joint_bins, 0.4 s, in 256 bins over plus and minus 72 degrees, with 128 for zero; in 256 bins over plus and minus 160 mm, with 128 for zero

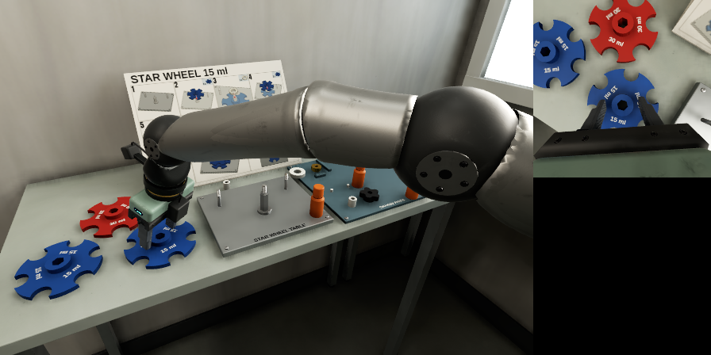R joints -18 66 -9 42 9 52 -3, 806 204 21, 33 8 -94, 26 -97 0, 58. Torso joints 507. Base. Camera 336 399 422, 58 -63 -51, -73 -68 0

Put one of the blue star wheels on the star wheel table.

128 129 128 128 128 128 128 134 128 128 128 128
